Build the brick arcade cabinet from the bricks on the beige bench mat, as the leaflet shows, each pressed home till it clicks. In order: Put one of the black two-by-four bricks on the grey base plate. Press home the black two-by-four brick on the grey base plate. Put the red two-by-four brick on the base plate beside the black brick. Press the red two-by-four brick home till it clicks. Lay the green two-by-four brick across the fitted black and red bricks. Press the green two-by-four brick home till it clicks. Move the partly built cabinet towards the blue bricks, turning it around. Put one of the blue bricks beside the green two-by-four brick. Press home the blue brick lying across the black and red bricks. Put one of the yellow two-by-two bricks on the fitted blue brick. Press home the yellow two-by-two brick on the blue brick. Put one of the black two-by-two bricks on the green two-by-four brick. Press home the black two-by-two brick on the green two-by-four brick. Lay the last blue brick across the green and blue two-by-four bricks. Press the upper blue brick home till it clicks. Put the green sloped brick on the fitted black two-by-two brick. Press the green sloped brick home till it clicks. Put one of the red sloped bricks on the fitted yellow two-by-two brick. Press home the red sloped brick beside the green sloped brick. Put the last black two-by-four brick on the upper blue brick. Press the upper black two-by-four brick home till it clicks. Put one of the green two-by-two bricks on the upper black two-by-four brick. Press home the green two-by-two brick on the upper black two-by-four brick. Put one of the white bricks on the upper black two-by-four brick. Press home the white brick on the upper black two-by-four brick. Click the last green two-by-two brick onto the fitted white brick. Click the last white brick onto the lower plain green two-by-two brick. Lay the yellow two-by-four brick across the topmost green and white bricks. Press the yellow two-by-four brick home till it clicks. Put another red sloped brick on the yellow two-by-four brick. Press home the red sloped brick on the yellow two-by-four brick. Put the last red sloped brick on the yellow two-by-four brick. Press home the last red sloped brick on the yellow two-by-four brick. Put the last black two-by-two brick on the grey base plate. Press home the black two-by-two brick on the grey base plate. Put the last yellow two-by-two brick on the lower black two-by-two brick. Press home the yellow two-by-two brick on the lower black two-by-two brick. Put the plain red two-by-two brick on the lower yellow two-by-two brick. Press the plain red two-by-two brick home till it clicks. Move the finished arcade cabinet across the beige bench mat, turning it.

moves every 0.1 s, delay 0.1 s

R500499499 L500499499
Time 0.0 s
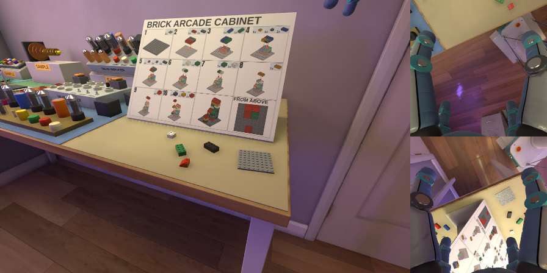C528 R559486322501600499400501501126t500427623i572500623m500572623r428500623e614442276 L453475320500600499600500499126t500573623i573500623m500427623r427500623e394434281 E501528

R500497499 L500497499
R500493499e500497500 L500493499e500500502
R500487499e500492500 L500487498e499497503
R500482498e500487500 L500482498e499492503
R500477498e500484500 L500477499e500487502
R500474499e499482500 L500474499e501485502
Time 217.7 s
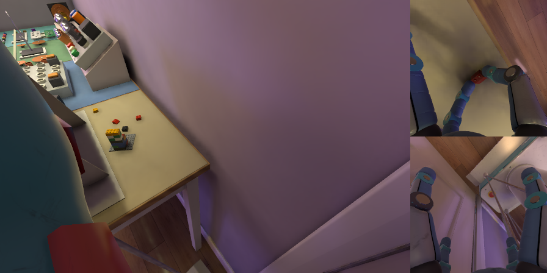C545 R545628197499600499431500572126t500427623i572500623m500572623r428500623e579532149 L364591275500600500431500427016t500515623i596500609m500485624r404500608e381484320 E547545

Lt500498499m500505498r501500501
Lt500496497i498500502m500508496r504500504
Li496500504r505500504
L500495500t500494497i495500505m500508496r505500504
L500486500i495500504r505500504
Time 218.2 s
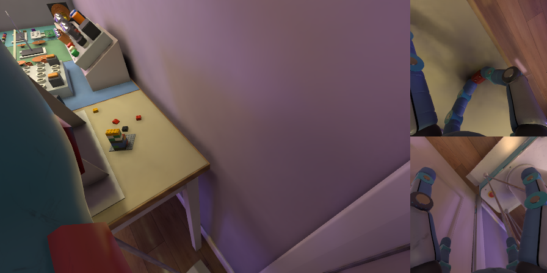C545 R545628197499600499431500572126t500427623i572500623m500572623r428500623e579532149 L364591275500600500431500427012t500513623i594500611m500488623r407500612e381483320 E547545

L500484500i496500503r505500504
L500491500r505500504
hold
Lr501500500
hold
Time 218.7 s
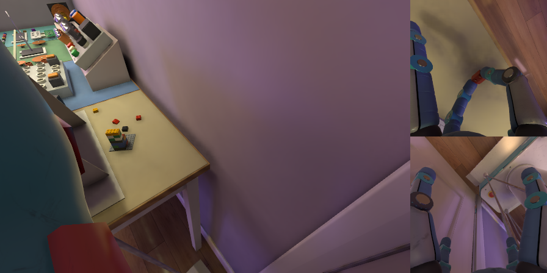C545 R545628197499600499431500572126t500427623i572500623m500572623r428500623e579532149 L364587275500600500431500427012t500513623i586500616m500488623r413500616e381480320 E547545

L503495503
L509488509499501501500r503500501
L513479517
L516470525498500502500
L516463532496500502500
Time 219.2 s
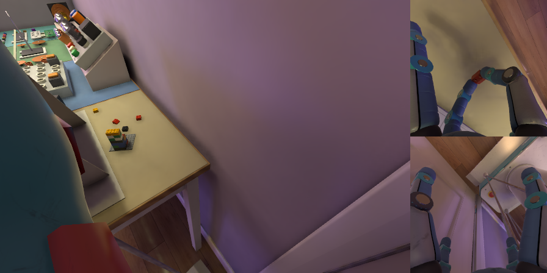C545 R545628197499600499431500572126t500427623i572500623m500572623r428500623e579532149 L368580280499600499431498428012t500513623i586500617m500488623r416500617e383467324 E547545

L515457538495500502500
L512454542495501503500
L510454543495503503500
L508454544496504502500
L506454545496505502500
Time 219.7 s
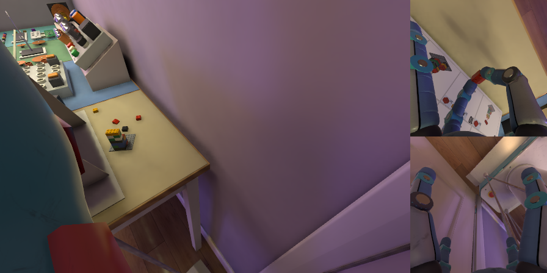C545 R545628197499600499431500572126t500427623i572500623m500572623r428500623e579532149 L375557302493599490429488430012t500513623i586500617m500488623r417500617e390430318 E547545

L506455543496505501500e502461461
L507455544496506500500e502472467
L509456545497507498500e501481474
L512458546498507498500e500488481
L517461546500508497500e499494489
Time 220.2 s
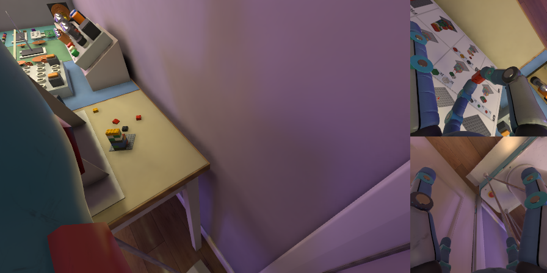C545 R545628197499600499431500572126t500427623i572500623m500572623r428500623e579532149 L379533326492599485422484440012t500513623i586500617m500488623r417500617e391416301 E547545

L523465546501510496500
L531472544501512496500
L540482541502513495500
L548495535503512495500
L553507527503512496500
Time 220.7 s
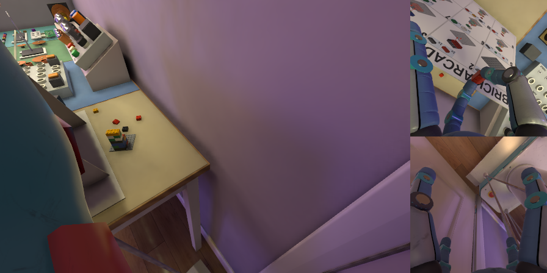C545 R545628197499600499431500572126t500427623i572500623m500572623r428500623e579532149 L396519351496599489410492457012t500513623i587500616m500488623r417500617e391418304 E547545

L555519517504511496500
L554527509504510496500
L551534501504509497500
L546540495504508498500
L541544488503507499500
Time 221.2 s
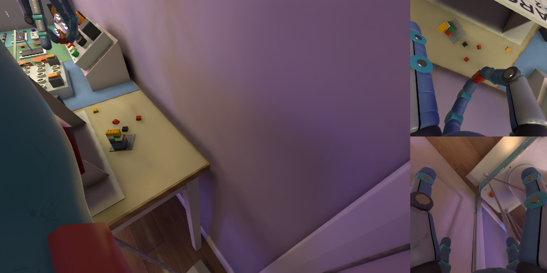C545 R545628197499600499431500572126t500427623i572500623m500572623r428500623e579532149 L425533357501600495403500475012t500513623i587500616m500488623r417500617e392431320 E547545

L534547481503507499500
L525549474503506500500
L515549469502505500500
L505545467502503500500
L498537468501502500500
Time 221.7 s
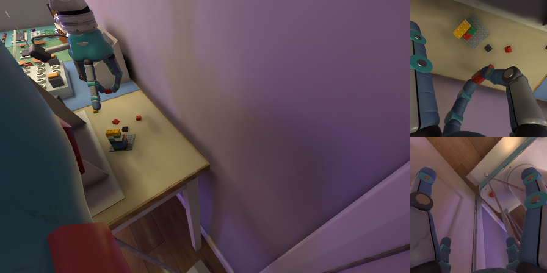C545 R545628197499600499431500572126t500427623i572500623m500572623r428500623e579532149 L439560344501600499401501486012t500513623i587500616m500488623r417500617e394452332 E547545

L494528472501501501500
L492520479
L493512487
L497505494
hold
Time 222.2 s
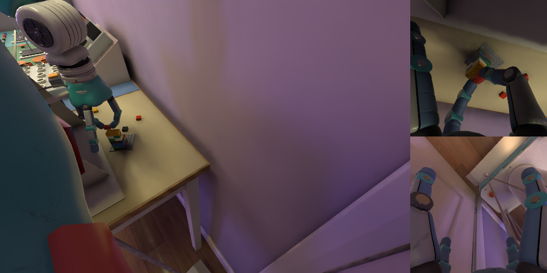C545 R545628197499600499431500572126t500427623i572500623m500572623r428500623e579532149 L436572332500600500401500487012t500513623i587500616m500488623r417500617e393461333 E547545

hold
hold
L499502500
L499505501499500500500
L499505500
L500503500
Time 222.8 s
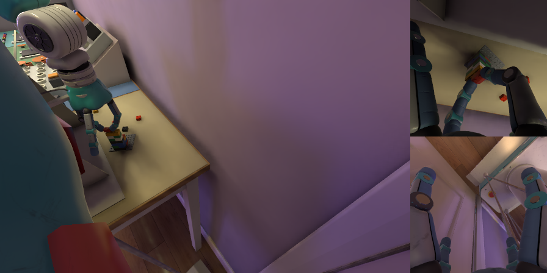C545 R545628197499600499431500572126t500427623i572500623m500572623r428500623e579532149 L436574333500600499401500487012t500513623i587500616m500488623r417500617e393462333 E547545

hold
hold
hold
L499499500
L499497500
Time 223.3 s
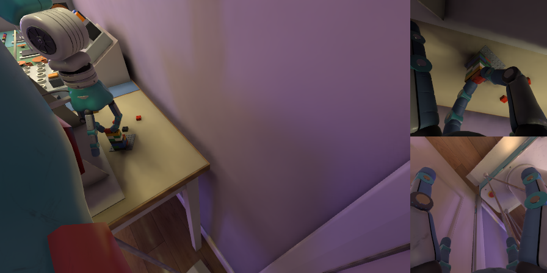C545 R545628197499600499431500572126t500427623i572500623m500572623r428500623e579532149 L436574333500600499401500487011t500513623i587500616m500488623r417500617e393462333 E547545

hold
L500498499
L500500499
L500501500
L500501500
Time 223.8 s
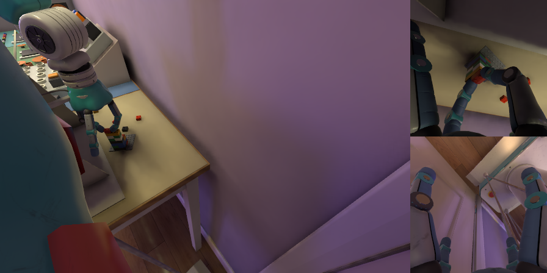C545 R545628197499600499431500572126t500427623i572500623m500572623r428500623e579532149 L436574332500600499401500487012t500513623i587500616m500488623r417500617e393462333 E547545

hold
hold
L499499500
L499498500t500495498i501500499m500505498r500500501
Lt500499499m500502499r500500501
Lt500501500i501500500m500499500r501500500
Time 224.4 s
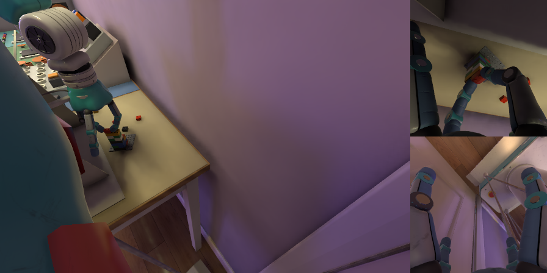C545 R545628197499600499431500572126t500427623i572500623m500572623r428500623e579532149 L436574332500600499401500487012t500513623i586500617m500487623r416500618e393462333 E547545

Lt500502500i501500499m500498500r501500500
Lt500503500m500497500
Lt500504500m500496500
Lt500504500i505500496m500495500r493500496
Lt500503500i507500495r492500495
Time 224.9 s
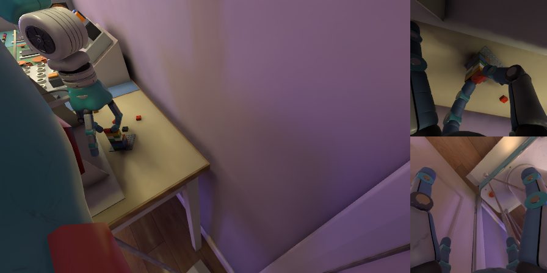C545 R545628197499600499431500572126t500427623i572500623m500572623r428500623e579532149 L436574332500600499401500487021t500518623i588500615m500483623r416500617e393462333 E547545

Li507500494r491500494
Li505500496r492500494
L500498500i503500498r494500495
L500492500500500501500i503500497
L502487500500500502500r498500498
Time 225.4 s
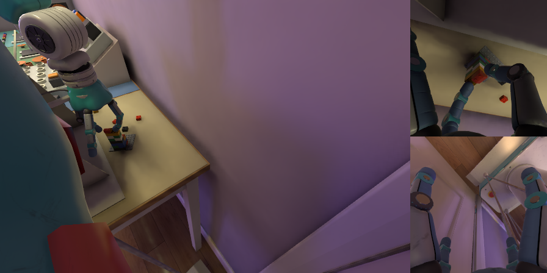C545 R545628197499600499431500572126t500427623i572500623m500572623r428500623e579532149 L436573332500600499401500487025t500519623i594500610m500481623r405500610e393461333 E547545

L509489500500500504500r498500499
L516493500500500504500
L513497499500500504500
L506500500
L502500500500500501500
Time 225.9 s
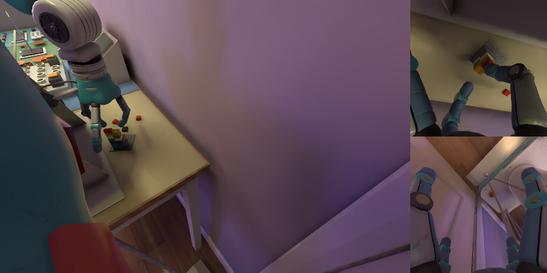C545 R545628197499600499431500572126t500427623i572500623m500572623r428500623e579532149 L441570332493600499401493487025t500519623i596500608m500481623r403500608e395464335 E547545

hold
hold
hold
L500501499
L500504499
L499505500
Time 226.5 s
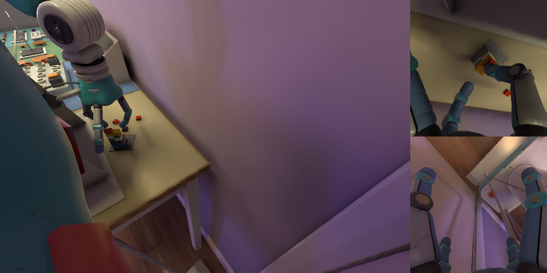C545 R545628197499600499431500572126t500427623i572500623m500572623r428500623e579532149 L442571332493600499401493487025t500519623i596500608m500481623r404500608e395465335 E547545

L500505500
hold
hold
hold
L499503501t500501501
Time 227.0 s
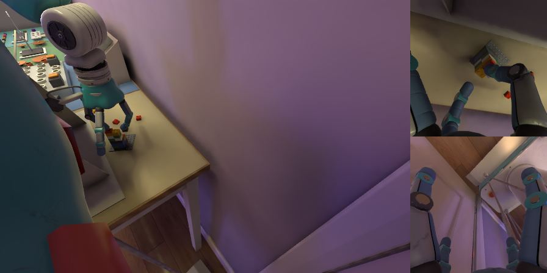C545 R545628197499600499431500572126t500427623i572500623m500572623r428500623e579532149 L442572332493600499401493487025t500519623i596500608m500481623r404500608e396466335 E547545

L498506502
L497508502t500502501
L498511503t500503502
L498512504t500504503
L499513505t500506504
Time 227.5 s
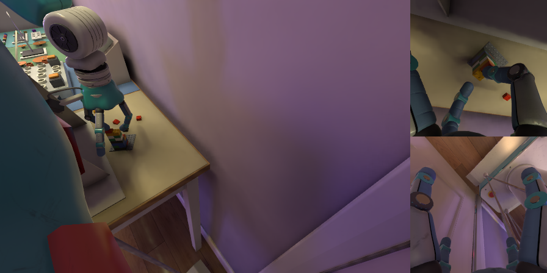C545 R545628197499600499431500572126t500427623i572500623m500572623r428500623e579532149 L440573333491600499401491487021t500515620i596500608m500481623r404500608e396467336 E547545

L500513505t500507505
Lt500509506
Lt500510507
Lt500512507
L501510502t500513508
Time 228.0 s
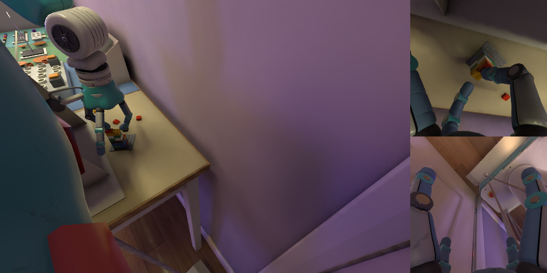C545 R545628197499600499431500572126t500427623i572500623m500572623r428500623e579532149 L440573334491600499401491487020t500514620i596500608m500481623r404500608e396467336 E547545

L505500500t500515508
L508489499t500515507
L501489504500502497500t500512505
L492493512500505496500t500501500m500501500
L482503522500509495500t500492497
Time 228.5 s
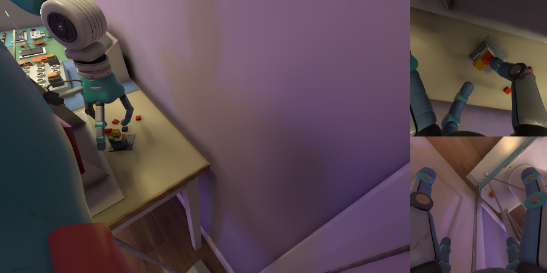C545 R545628197499600499431500572126t500427623i572500623m500572623r428500623e579532149 L441570336495600499401495491035t500529628i596500608m500481623r404500608e395463335 E547545

L476513533500512494500t500490496
L473519538500513494500t500492497
L472522537499514493500t500496498
L475522534499514493500
L479520530500513494500
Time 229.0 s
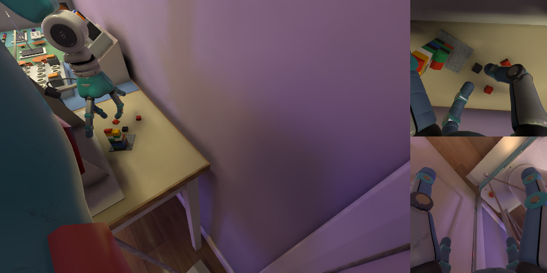C545 R545628197499600499431500572126t500427623i572500623m500572623r428500623e579532149 L427580355506600498401507514023t500518623i596500608m500482623r404500608e394464334 E547545

L485517521500511495500
L491513513500508496500
L496506506500505498500
L498501501
hold
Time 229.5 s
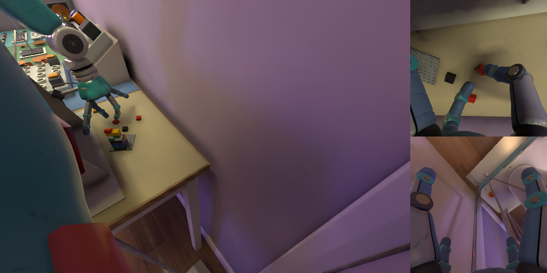C545 R545628197499600499431500572126t500427623i572500623m500572623r428500623e579532149 L422586361512599497404512526023t500518623i596500608m500482623r404500608e394470334 E547545

hold
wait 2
L501506500
L501512500
L501512499499499500500
L500508499
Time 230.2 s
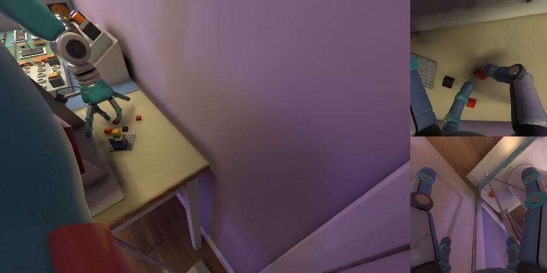C545 R545628197499600499431500572126t500427623i572500623m500572623r428500623e579532149 L423590361512599497404512526023t500518623i596500608m500482623r404500608e395474334 E547545

L500504500500500500500
L499501500
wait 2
Lt500497501m500505500
Lt500496501
Lt500495500m500506500
